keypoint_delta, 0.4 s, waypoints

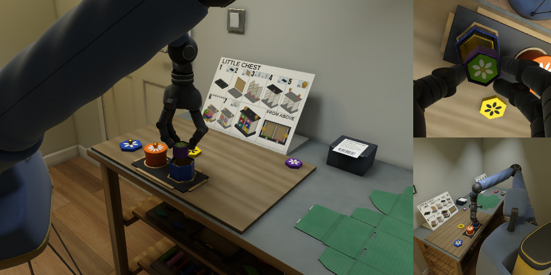R -64 417 858, -2 100 2, -92 -2 40, 35, tips 0 -30 176, 15 30 178, -15 25 177. Base. Camera 545, 1 42 91, 100 -2 0

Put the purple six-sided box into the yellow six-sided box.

R505511492486501507511500495t500504499i500494499m500500500 B500500500
